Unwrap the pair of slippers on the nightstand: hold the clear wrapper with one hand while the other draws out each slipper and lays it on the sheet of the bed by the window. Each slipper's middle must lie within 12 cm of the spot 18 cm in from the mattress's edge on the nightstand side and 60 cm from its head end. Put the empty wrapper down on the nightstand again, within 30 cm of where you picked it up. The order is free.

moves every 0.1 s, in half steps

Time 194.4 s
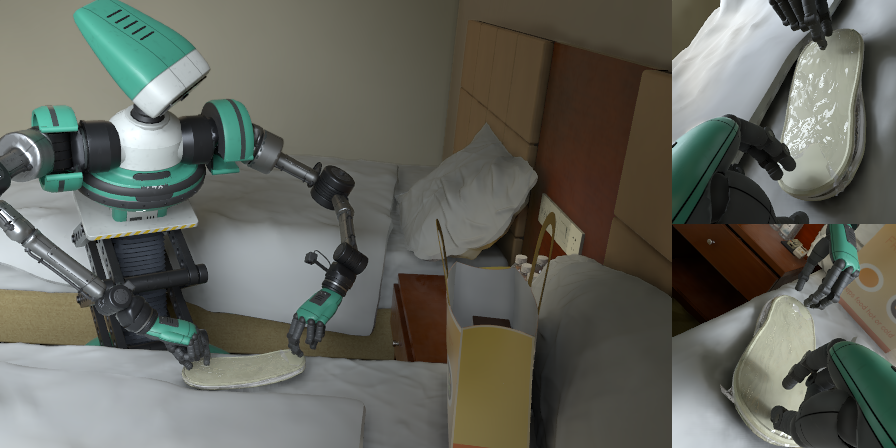C519 R431688566522597506594477524001t515548623i515585626m506543573r490540565l478539559e338590550 L493686586493599492564511577036t515479624i524427625m506427625r490460566l479461560e504623687

R477494495506500477500i500496500m500500501r500500501
R485496496503500483500e459524508
R494498499t500502500i500495500
Ri500495500l501500500
R500500500i500495500
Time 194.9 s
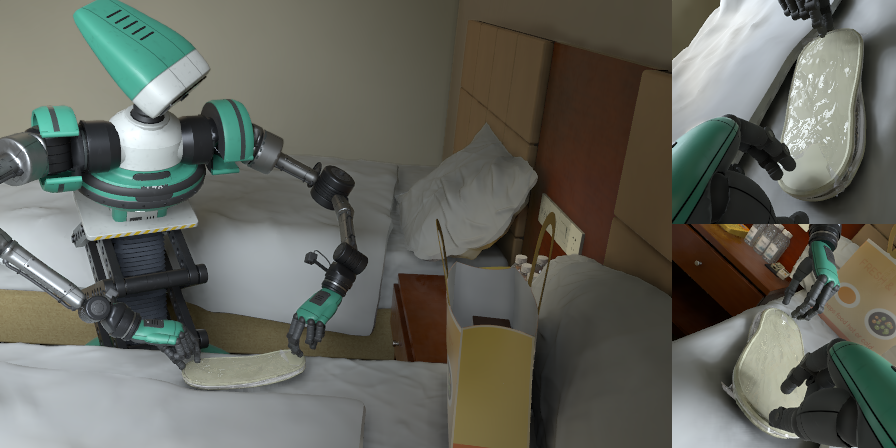C519 R428688565533594508591466524000t515546625i515578626m506544574r490540566l479539560e328596552 L493686586493599492564511577036t515479624i524427625m506427625r490460566l479461560e504623687

Rt500497500i500495500
Ri500495500
Ri500494500
Ri500494500
Ri500494500
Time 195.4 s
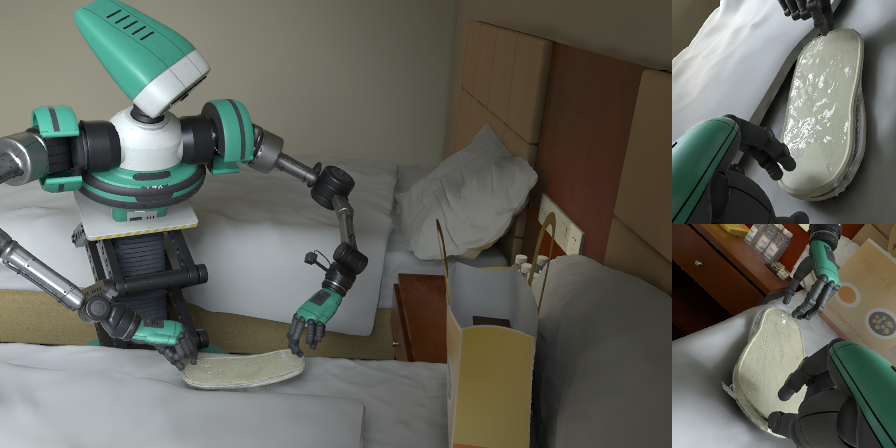C519 R428688565533594508591466524000t515543625i515570626m506543574r490540566l479539560e329596552 L493686586493599492564511577036t515479624i524427625m506427625r490460566l479461560e504623687

Ri500494500
Ri500494500
Ri500494500
Ri500494500
Rt500499500i500494500
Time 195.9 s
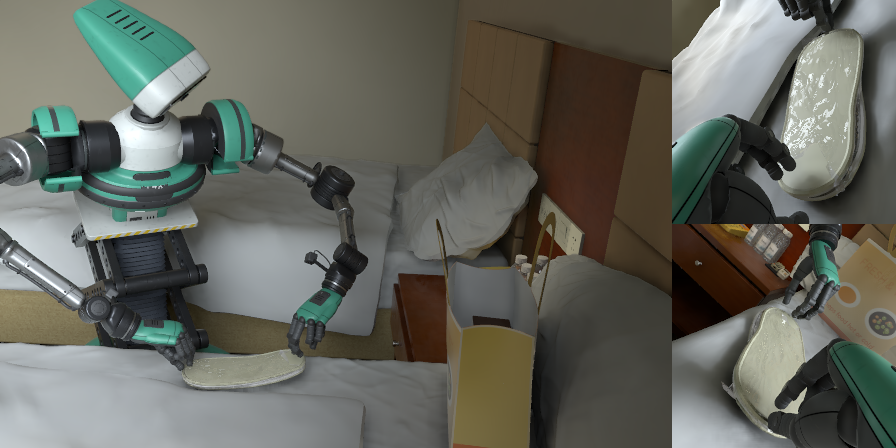C519 R428688565533594508591466524000t515543625i515561626m506543574r490540566l479539560e329596552 L493686586493599492564511577036t515479624i524427625m506427625r490460566l479461560e504623687

R496496499t500488500i500501500
R491492497t500486499i499505499
R488488498
R484486499
R483488507t500498500
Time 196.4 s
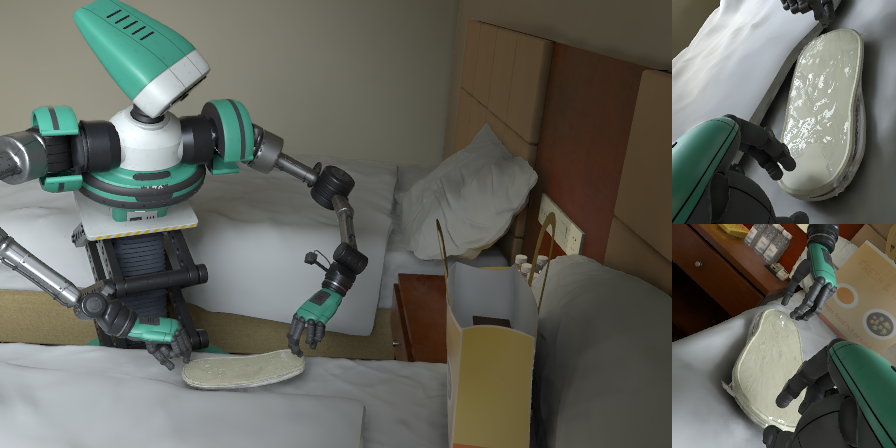C519 R426686565533594508591466524009t515530624i515564625m506544574r490540566l479539560e326593552 L493686586493599492564511577036t515479624i524427625m506427625r490460566l479461560e504623687

R483494523496496499500
R485502537491494497500
R484504543489492496500
R485504547489492496500
R485504547489492496500
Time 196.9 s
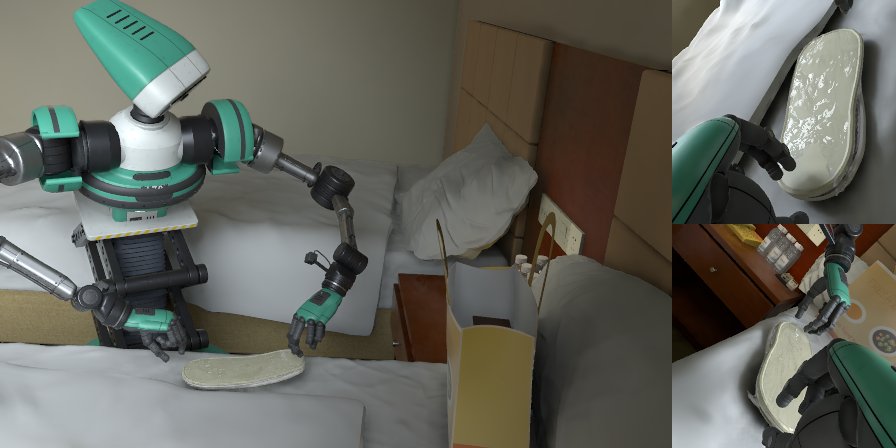C519 R422686573535594503589466531010t515529624i515564625m506544574r490540566l479539560e319597555 L493686586493599492564511577036t515479624i524427625m506427625r490460566l479461560e504623687

R490508542491494497500
R501512534493496497500
R510514527
R518518522
R521518517
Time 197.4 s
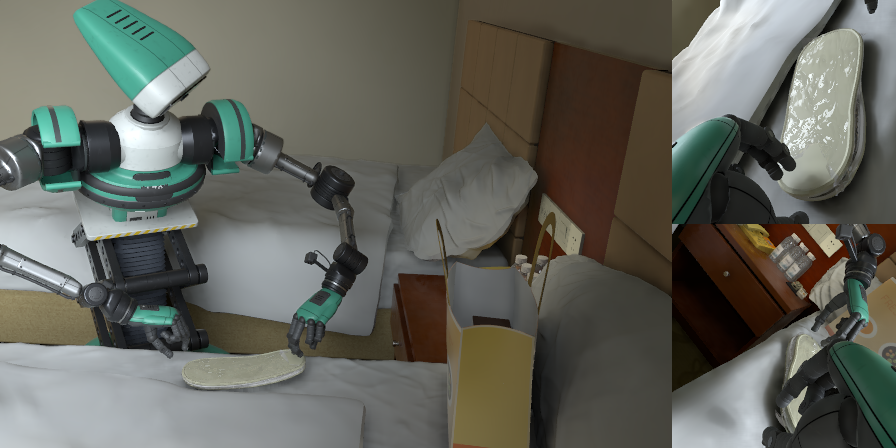C519 R423689582537593500587466535010t515529624i515564625m506544574r490540566l479539560e316606557 L493686586493599492564511577036t515479624i524427625m506427625r490460566l479461560e504623687

R521516517
R514510512
hold
hold
R500500500
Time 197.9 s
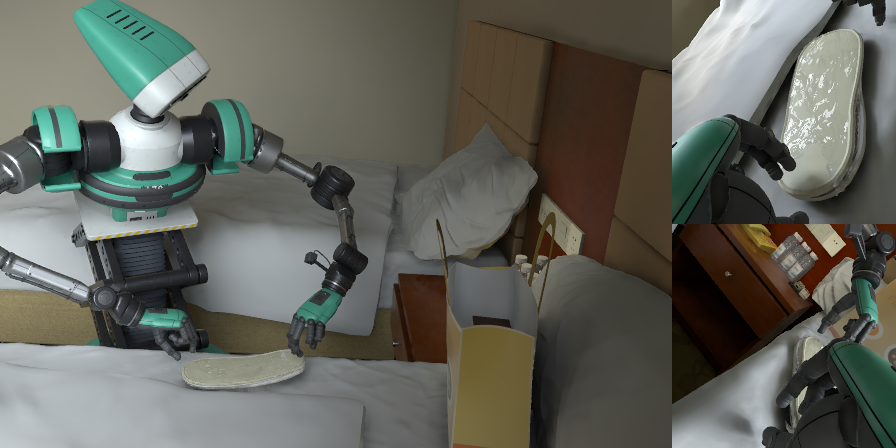C519 R426692584537593500587466535010t515529624i515564625m506544574r490540566l479539560e318611558 L493686586493599492564511577036t515479624i524427625m506427625r490460566l479461560e504623687

R504502497
R505504493
R507506491
R507506491
R507504491
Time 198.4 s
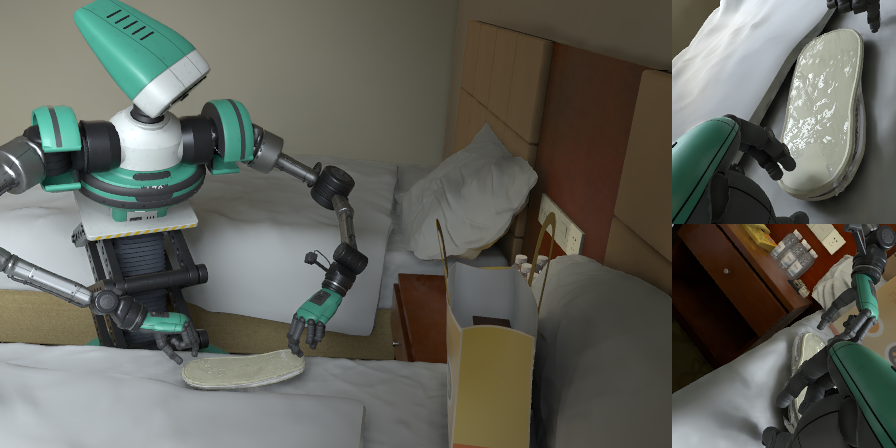C519 R427693582537593500587466535010t515529624i515564625m506544574r490540566l479539560e320611557 L493686586493599492564511577036t515479624i524427625m506427625r490460566l479461560e504623687

R507504493
hold
hold
hold
R501502496t500504500i500497500
R503502493
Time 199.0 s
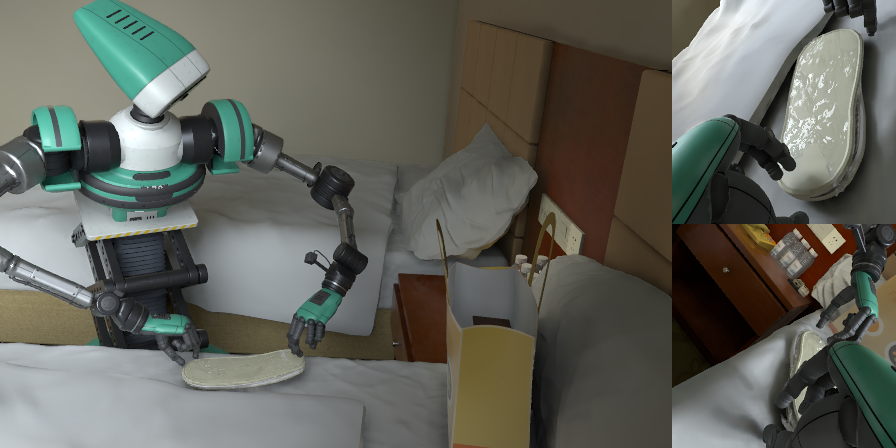C519 R428693581537593500587466535008t515531624i515563625m506543574r490540566l479539560e321611556 L493686586493599492564511577036t515479624i524427625m506427625r490460566l479461560e504623687

R505502491i501496500
R505502493t500503500i501496500
R503502495
R502502498t499502501i500496501
Rt499502501
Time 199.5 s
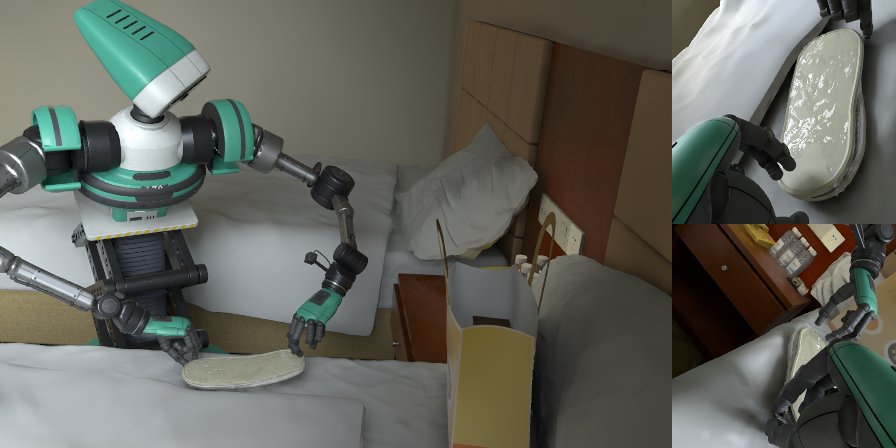C519 R429694580537593500587466535000t515537624i516558626m506543574r490540566l479539560e323611556 L493686586493599492564511577036t515479624i524427625m506427625r490460566l479461560e504623687

R500500500t499503501i500495500
Rt500504500i501493499
Rt500505500i501493499
Rt500506500i501494499
Rt500507499i501493498
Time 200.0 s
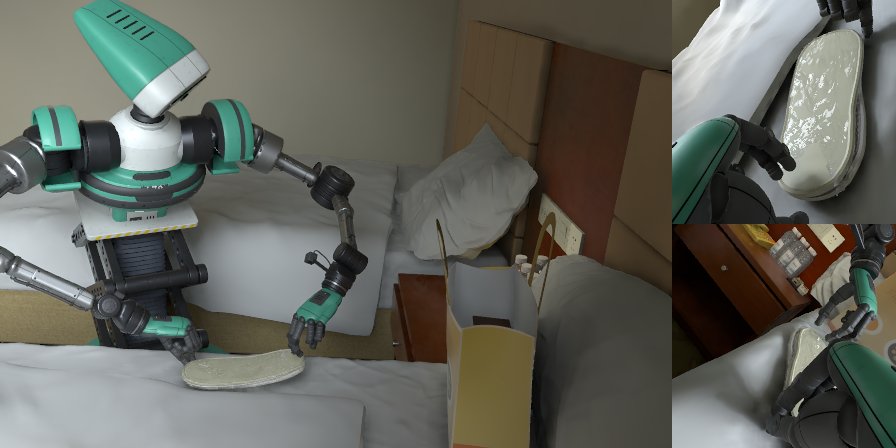C519 R429694580537593500587466535000t515540626i516554626m506543574r490540566l479539560e323610556 L493686586493599492564511577036t515479624i524427625m506427625r490460566l479461560e504623687

Rt500508497i501491497l500500499
Rt502516493i503482493m500500497r500500497l500500498
Rt503524489i505474488l500500497
Rt503526489i505474488m500500497r500500497
Rm500500497r500500497l501501497
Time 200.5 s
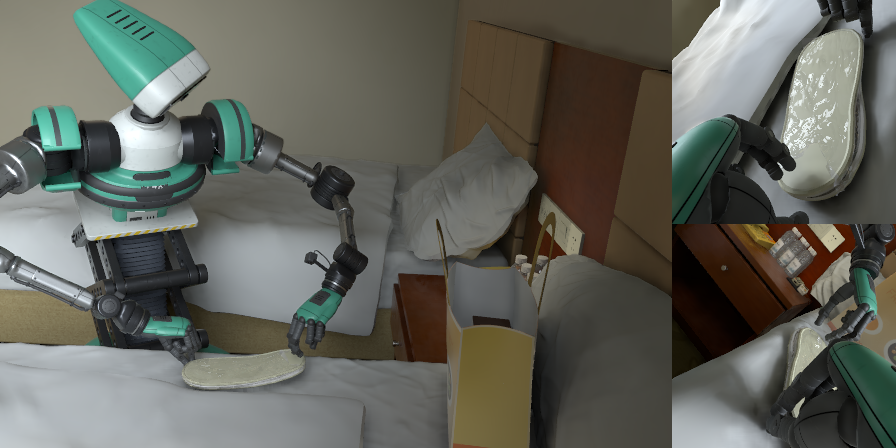C519 R429694580537593500587466535000t515540625i516552626m506543571r490540563l479539557e323611556 L493686586493599492564511577036t515479624i524427625m506427625r490460566l479461560e504623687

Rm500500497r500500497
Rm500500497r500500497l501501498
R494498501m500500497r500500497l500500498
R486498504m500500497l500500498
R481496505m500500497r500501497l500500498
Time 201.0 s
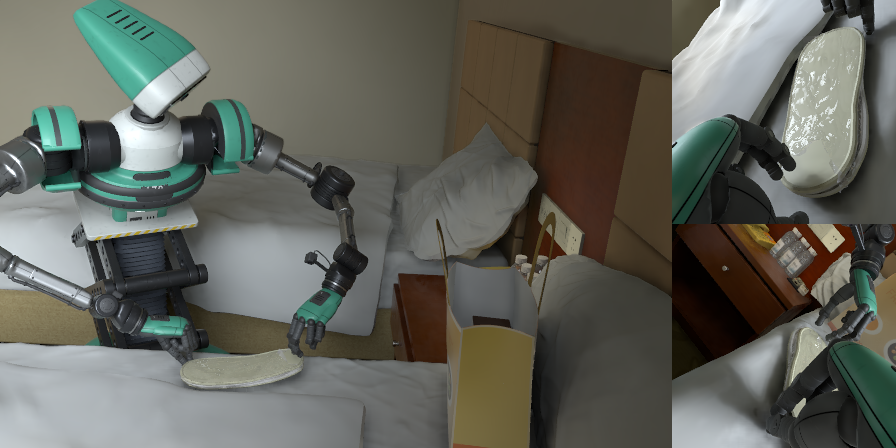C519 R427694580537593500587466535000t515540625i516552626m506544566r490540559l479540553e322610556 L493686586493599492564511577036t515479624i524427625m506427625r490460566l479461560e504623687

R481496507t502523491i504477490m500500497l500501498
R483496505t502516494i503484494m500501498
R485496504t501514495i502487495m500501498r499501499l500501499
R488496504m500501499l500501499
R496498503r500501499
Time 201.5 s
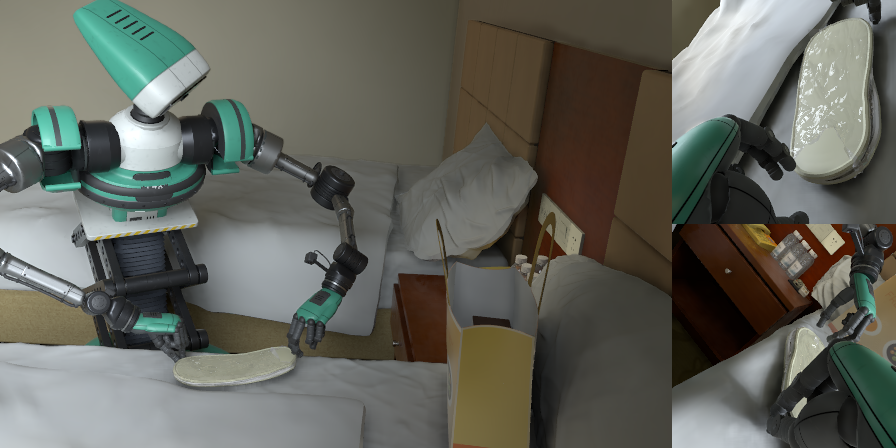C519 R423693581537593500587465535000t514540625i516553626m506545563r490542556l478542551e317609557 L493686586493599492564511577036t515479624i524427625m506427625r490460566l479461560e504623687

Rr500502499
hold
hold
L489500506
L479500509
L474502512
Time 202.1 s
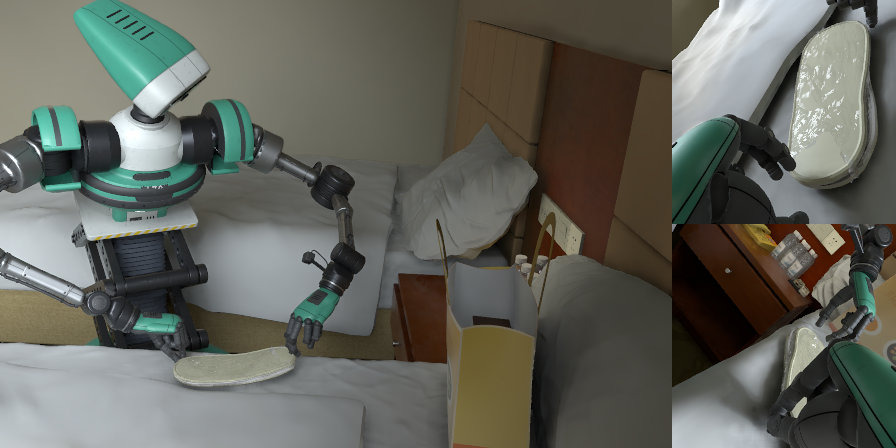C519 R424693581537593500587466535000t514540625i516553626m506545563r490543556l478542551e318609557 L491686586493599492564511576036t515479624i524427625m506427625r490460566l479461560e504622688

L472502513e504488512
L474504512e504490510
L481506509
L489514506
L496518503
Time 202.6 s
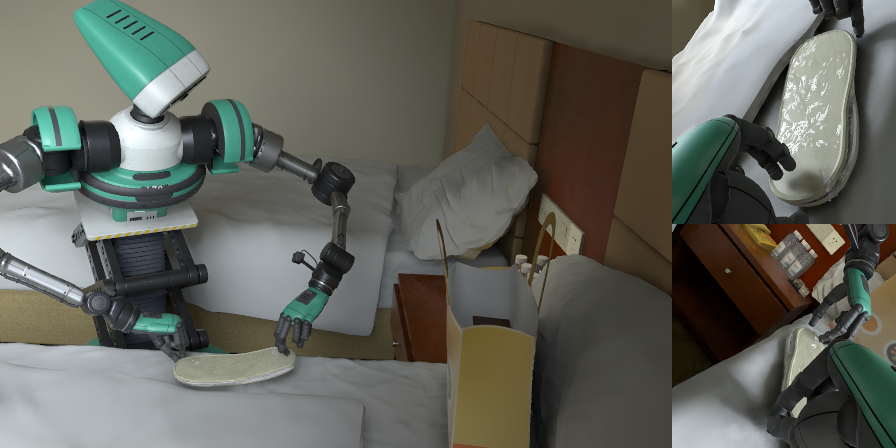C519 R424693581537593500587466535000t514540625i516553626m506545563r490543556l478542551e318609557 L485687589493599492564510577036t515479624i524427625m506427625r490460566l479461560e504621690

L500520500
L500518500
L500518500
L498516500
L498512502
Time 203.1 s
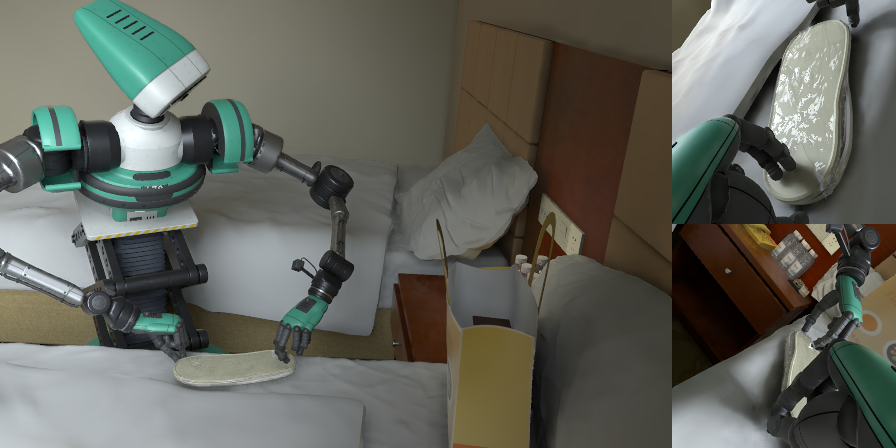C519 R424693581537593500587466535000t514540625i516553626m506545563r490543556l478542551e318609557 L485692589493599492563511577036t515479624i524428625m506428625r490460566l479461560e503623689

Li500501500
Li501500500
L500502500i501500500
hold
L504504501i500499500
L509504503
L513504504
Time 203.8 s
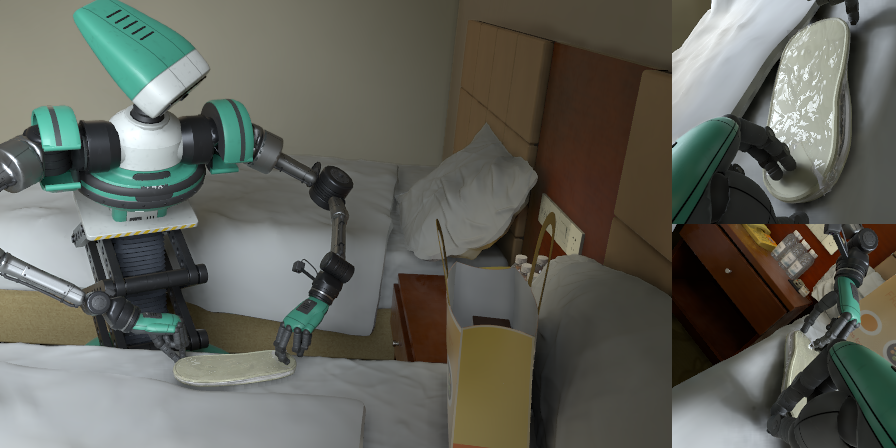C519 R423693581537593500587466535000t514540625i516553626m506545563r490543556l478542551e318609557 L486693589493599492563511576037t515479624i524427625m507427625r490460566l479461560e503624689

L517504503i499501500
L521504503
L521502503m499501500
L519502505i499503500
L517502505
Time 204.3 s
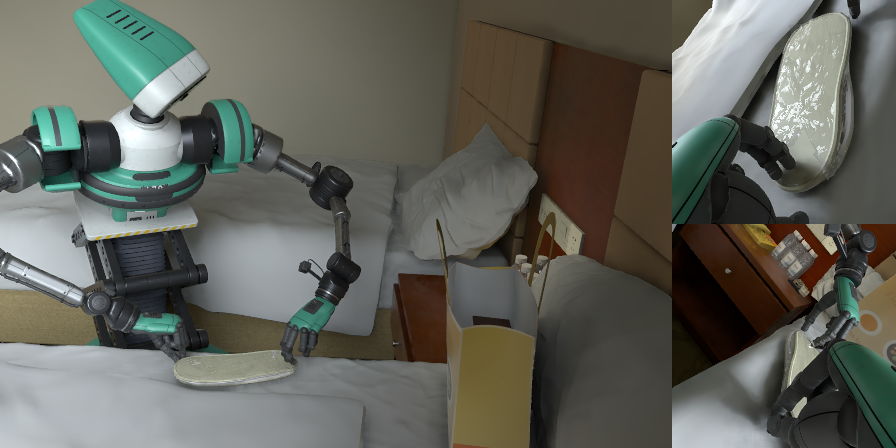C519 R424693581537593500587466535000t514540625i516553626m506545563r490543556l478542551e318609557 L490693590493599492564511576038t515479624i524425626m506427625r490460566l479461560e503624689

L512502502i500504500
hold
Li500504500m501500500
L502502502i499504499
L502500502
L500490500
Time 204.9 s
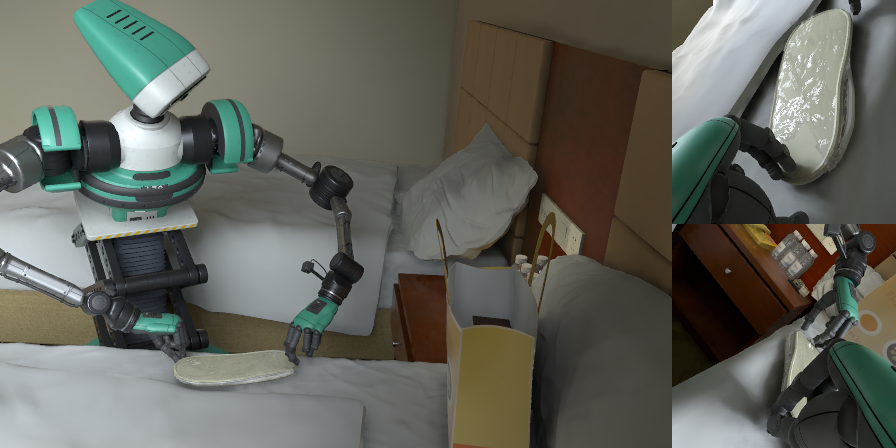C519 R424693581537593500587466535000t514540625i516553626m506545563r490543556l478542551e318609557 L491693590493599492563511577036t515479624i523429625m507427625r490460566l479461560e503624689

L498478498
L492474499i500501500
L488476504i501499500
L483486507i501498501
L481498509
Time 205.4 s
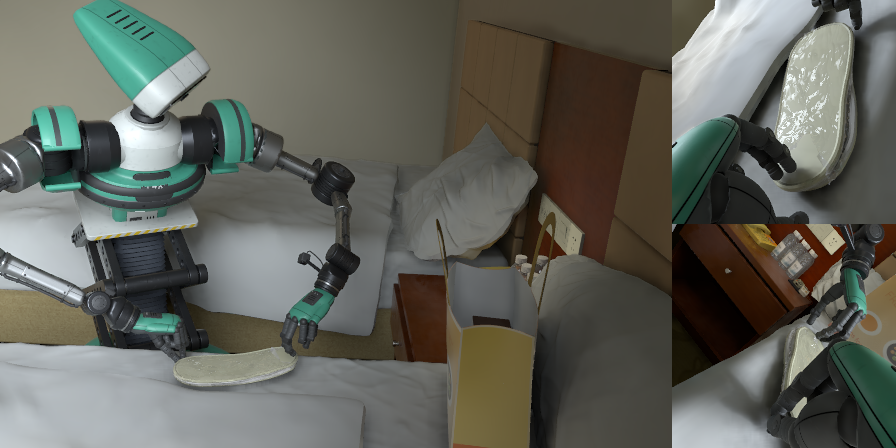C519 R424693581537593500587466535000t514540625i516553626m506545563r490543556l478542551e318609557 L488688591493599492563511577036t515479624i524429625m507427625r490460566l479461560e504621691

L483514509
L491524505i500499500
L496526503
L498524500
hold
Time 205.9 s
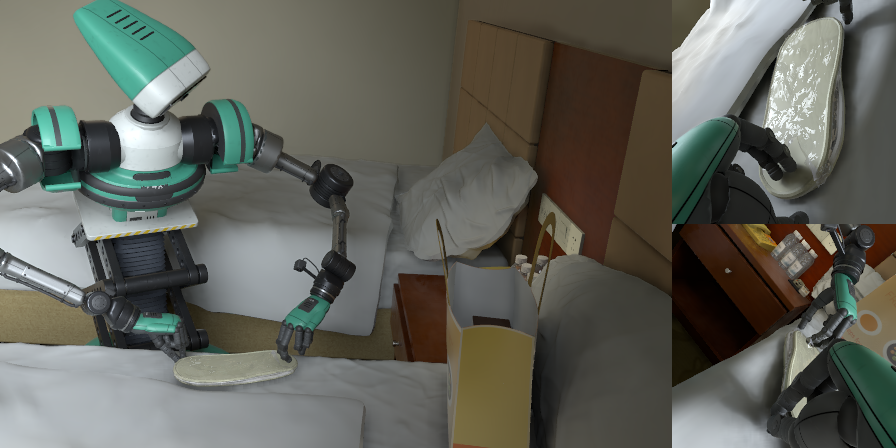C519 R424693581537593500587466535000t514540625i516553626m506545563r490543556l478542551e318609557 L486693591493599492563511577035t515479624i524429625m507428625r490460566l479461560e503623691

L500508502i500499500
L500506502
Li500498500
Lm499499500
R494500499
R488500498
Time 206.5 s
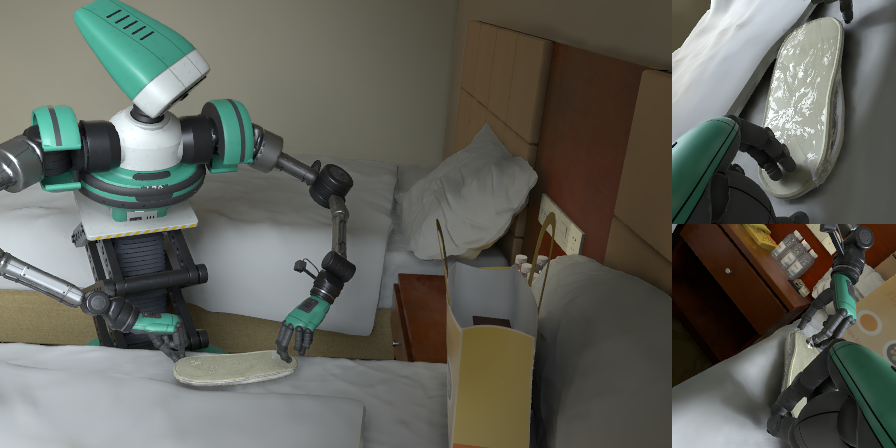C519 R423693581537593500587465535000t514540625i516553626m506545563r490543556l478542551e317609557 L486693591493599491563511576036t515479624i523428625m506428625r490460566l479461560e503623691

R483500497 Lm500499501
R479500495500502500500
R477500495t502514495i503484494 Li500498501
R475500496500502502500t503516495i503481493 Lm500500501
R475500498500502502500t503516494i503481492
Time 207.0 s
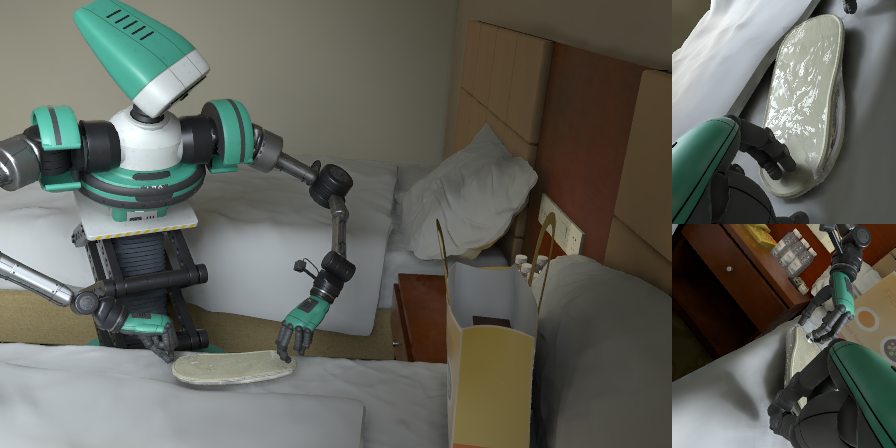C519 R417693580537593499588466534000t514543624i521550626m506545563r490543556l478542551e313608559 L486693591493599491564511576036t515479624i523428626m506427625r490460566l479461560e503623691

R479498497500504500500t503518493i501480491
R481500497t503520491i499479490 Li501498500
R485500496t505522490i502477488
Rt505507498i500492497m500500501r500500501l500499501
R498500500t506504499i500496498m500499504r500499504l501499503 Lm500501500
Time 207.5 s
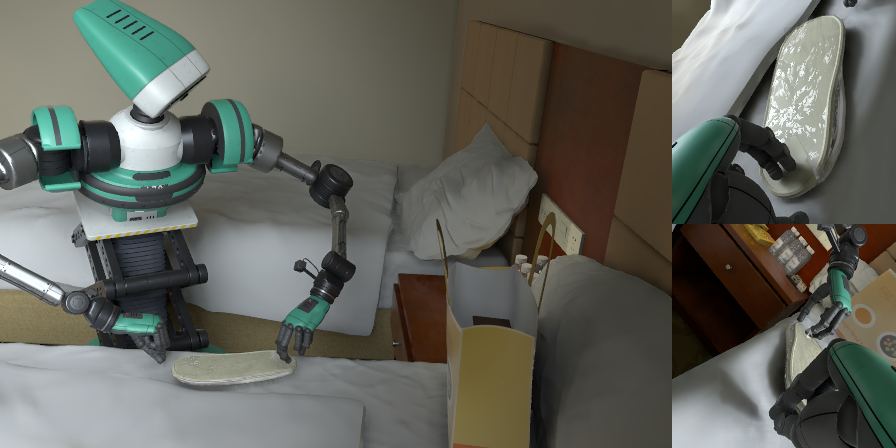C519 R414693579537593499588466533000t510544623i517550625m506545563r490543556l478542551e309607561 L486693591493599491564511576036t515479624i524428625m506427626r490460566l479461560e503623691

Rt507511497i502489496m500500502r500499502l501499502
Rt505509497i502491497m500501498r500501498l500501498
Rt504503499i501496499m500500497r500501497l500501498
Rt504501499i500499499m500499501r500500501l500500501
Rt503501499m500499505r500498504l501498504
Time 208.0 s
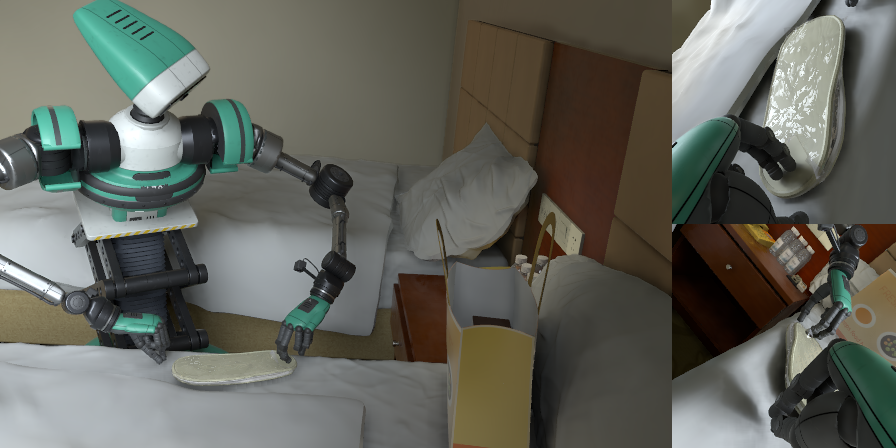C519 R414693579537593499588466533000t512541624i518550625m506544564r490543557l478541552e309606561 L486693591493599491564511576036t515479624i524428625m506427625r490460566l479461560e503623691

Rm500499506r500498505l501498504
Rt503501500i500502501m500500506r500499505l501499504 Li500498501
Rt503503499i500502500m500500504r500499504l500499503
Rm500500503
Rt502504499i500499500m500500501l500500501
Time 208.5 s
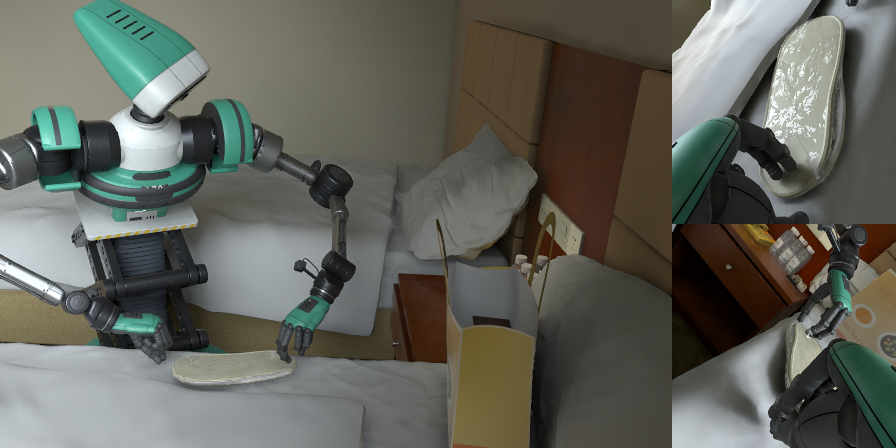C519 R414693579537593499588466533000t512540624i518550625m506543572r490540564l479539557e309606561 L486693591493599491564511576036t515479624i524428626m506427625r490460566l479461560e503623691

Rt502503499i500501500 Li500497500
Rt502504499i500500499
Ri501498499
R500496500t502496500i500505501
R500492500500498500500t501484501i498516502m500500502r500500501l500500501
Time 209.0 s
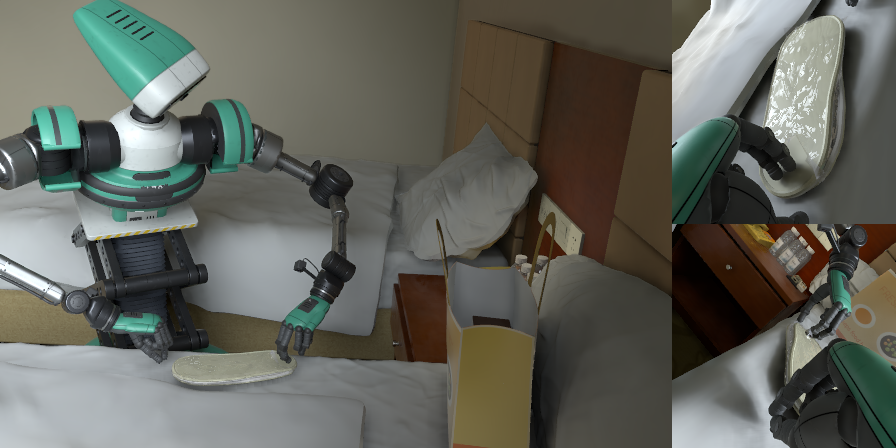C519 R414693579537593499588466533000t512541623i519552626m506544572r490540564l479539558e309606561 L486693591493599491564511576036t515479624i524428625m506427625r490460566l479461560e503623691

R500488500500496500500t501479500i497521500r500500502l500500502 Lm500502500
R502486500500496500500t501484500m500500502
R502488500500496500500i499508499
R502490502t501498500
Ri499500500
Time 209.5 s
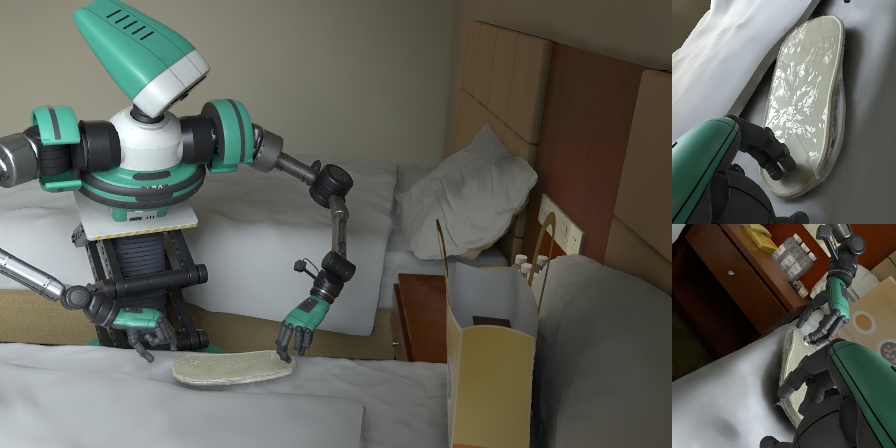C519 R414689580537593500587466536022t514521624i516573626m506543574r490540566l478539560e310602559 L486693591493599491564511576036t515479624i524428625m506428625r490460566l479461560e503623691

Ri499499500
R500500500
Lm500502499
hold
Rt501501501
hold
Rt500501500 Lm499501500
R502500500
R509500503 Li501498501
R515502508 Lm500500501
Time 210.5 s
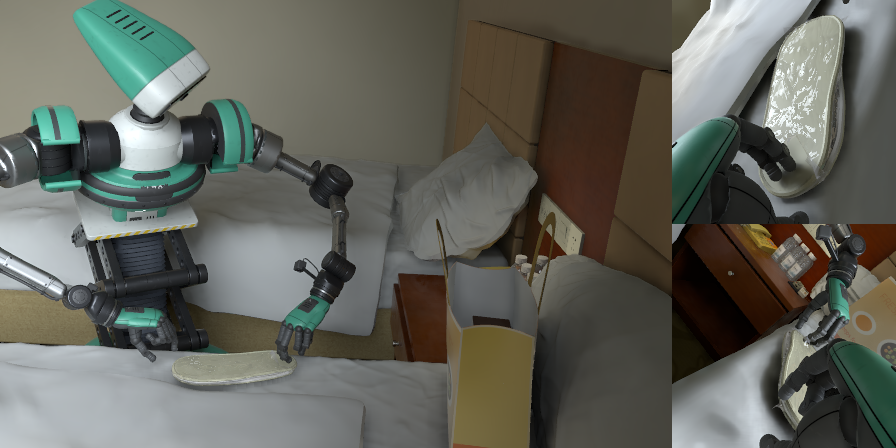C519 R415689580537593500587466536021t515522624i515572626m506543574r490540566l478539560e311603559 L486693591493599491564511576036t515479624i524428626m506428625r490460566l479461560e503623691

R520502511
R522502511
R522502509
R517502505 Li500497500
R509502503
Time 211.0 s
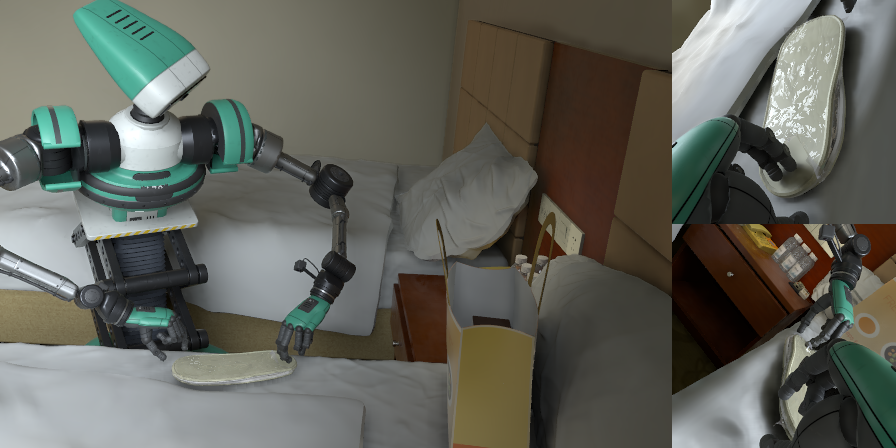C519 R420690582537593500587466536021t515522624i515572626m506543574r490540566l478539560e314606558 L486693591493599491564511576036t515479624i524428626m506428625r490460566l479461560e503623691

hold
hold
R504502499500492500500 Lm501499500
R507504495500484500500
R511506490500478500500
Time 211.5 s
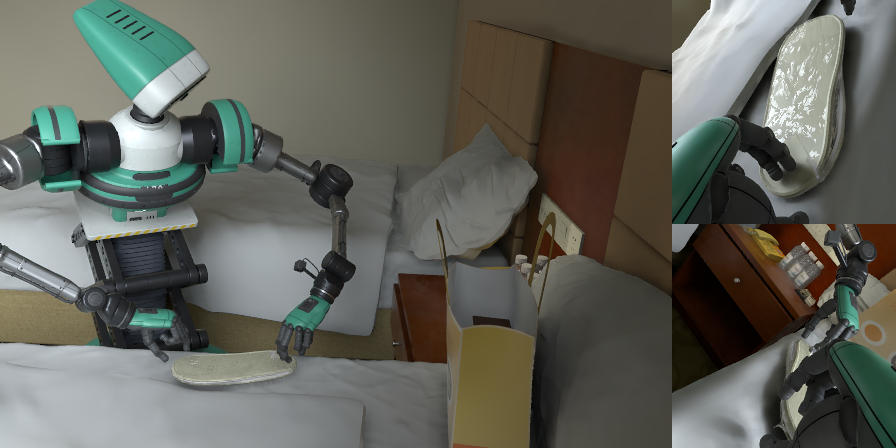C519 R421691582537593502584465542021t515522624i515572626m506543574r490540566l478539560e318604556 L487693591493599491563511576036t515479624i524427625m507428625r490460566l479461560e503623691

R510508488500476500500 Li500498500
R511508490500478502500
R509508493500482502500 Lm500499501
R505504495500490500500
R502500498500496500500
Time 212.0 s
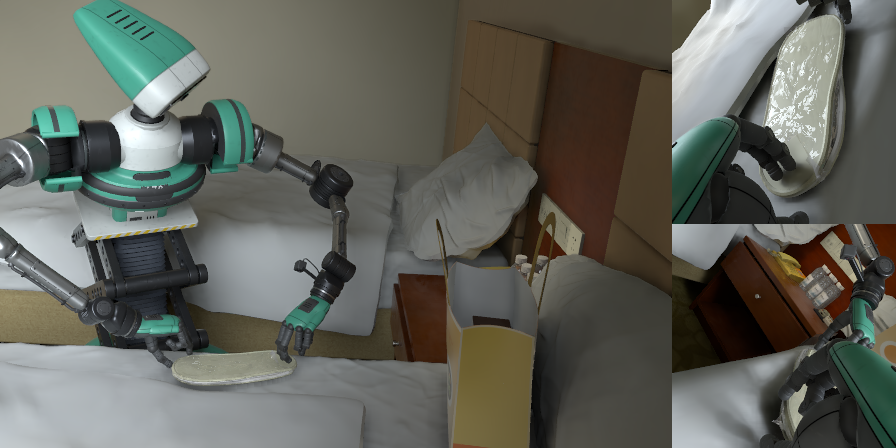C519 R423692580536593508577466554021t515522624i515572626m506543574r490540566l478539560e331597551 L487693591493599491563511576036t515479624i524427625m507428625r490460566l479461560e503623691

Li500499501m499499501
R500500500
Rt500502500i500497500
R500502500t500504500i500494500
hold
R500502498t500503501i500494500 Lm500498500
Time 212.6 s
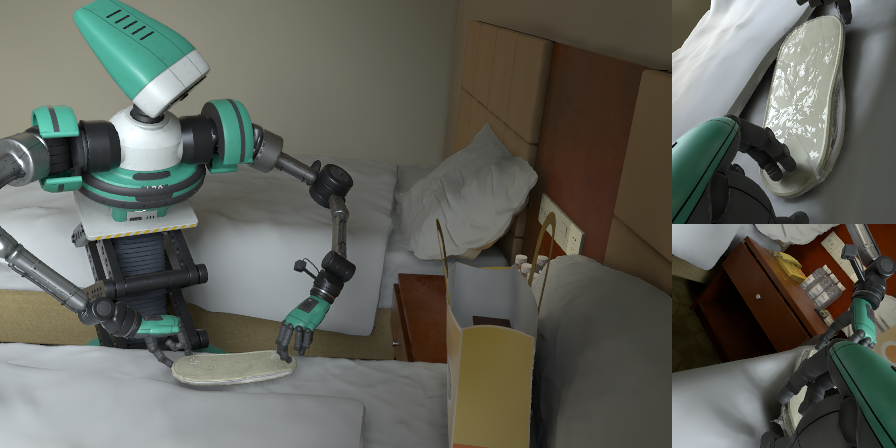C519 R423693580536593508577466554015t515525624i515568626m506543574r490540566l478539560e331597551 L486693591493599491564511576036t515479624i524428626m506428625r490460566l479461560e503623691

R498502498t500503501i500494500
R498504498t500504500i500494500
Rt500506500i500493500 Li500499500
Rt500506500i501493500 Lm501499501
R500502498t500505500i501493500
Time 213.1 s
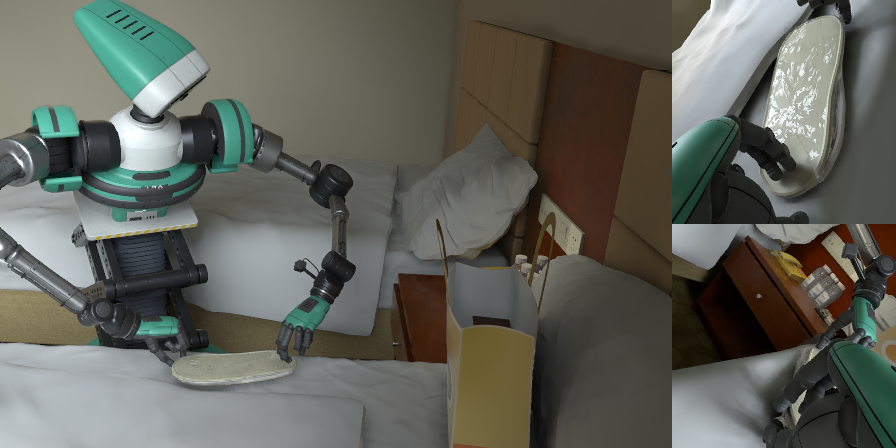C519 R423693580536593508577466554005t515531625i516559626m506543574r490540566l478539560e331597551 L486693591493599491564511576036t515479624i524428626m506428625r490460566l479461560e503623691

R498502498t500506499i501493499
R498504498t500506500i501493499
Rt500505500i501494499
Rt500504500i501496499
R500502500t500506500i501496499
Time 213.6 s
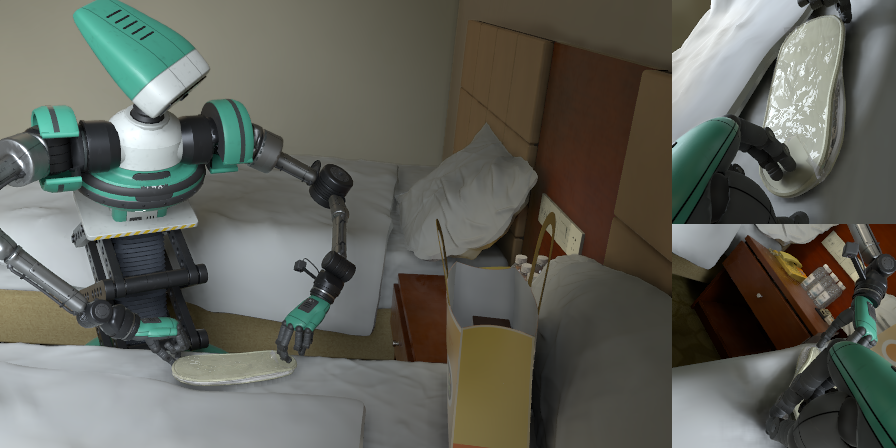C519 R422694580536593508577466554000t515538625i517550625m506543574r490540566l478539560e331597551 L486693591493599491563511576036t515479624i524428625m507428625r490460566l479461560e503623691

R502502502t500507500i500497499
R504502501t500508499 Lm500498501
Ri500498499
R502502502t502514494i503487495m500500499r500500499l501500499
Rt503523489i505476489m500500497r500500497l501500497 Lm500498500
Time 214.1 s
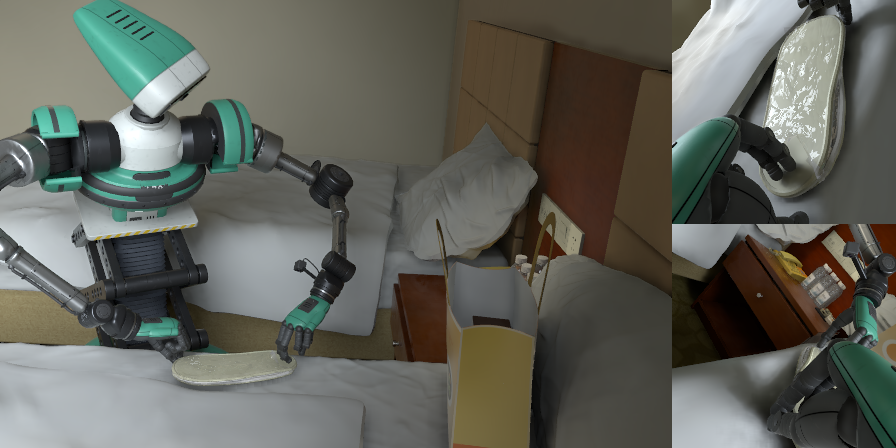C519 R423694580536593508577466554000t514542625i517552626m506544574r490540566l479539560e331598551 L486693591493599491563511576036t515479624i524428625m507428625r490460566l479461560e503623691

Rt504529485i505469484
Rm500500497r500500497l501500497
Rt505521491i504478489m500500497r500500497l500500498
Rt505513495i502486494m500500497l500500498
Rm500500497r500500497l500500498
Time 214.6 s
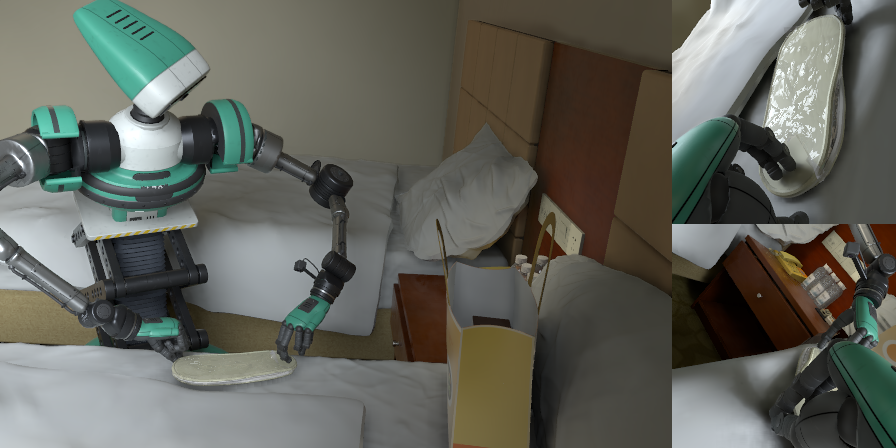C519 R423694580536593508577466554000t512542624i517551625m506544568r490540561l479539555e331598551 L486693591493599491563511576036t515479624i524427625m506427625r490460566l479461560e503623691

Rm500500497l500501498 Lm500498501
Rt504516494i503484493m500500497r500501497l500501498
Rt504514495i503485494m500500497l500501498
R498500500i502486494m500500497r499501498l500501498
R494498499m500501498 Li501500500
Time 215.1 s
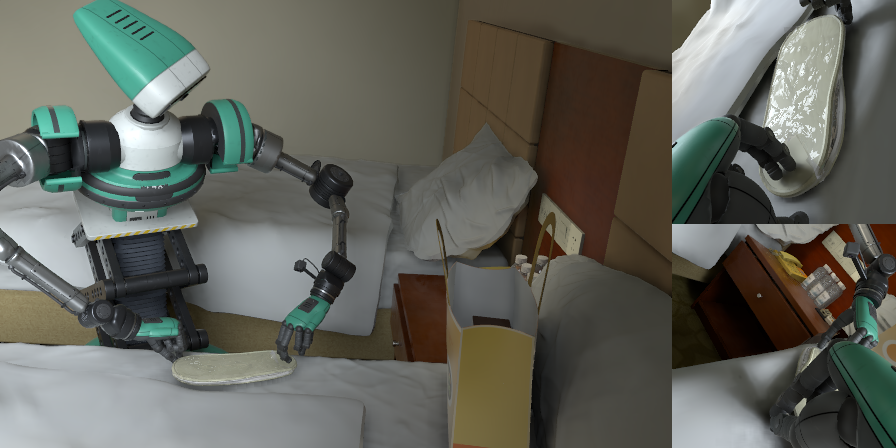C519 R423694580536593508577466554000t512542624i517550625m506544564r490541557l478541552e331598551 L486693591493599491563511576036t515479624i524427625m506427625r490460566l479461560e503623691

R490496500r499501499l500501499
R488496500t504517494i503483493m500501499
R490498502t505520492i504480491r500502499
Rt505521491i504479490 Lm499499502
Rt505520492i503480491m500500501r500501500 Li499500500
Rt506523490i504478489
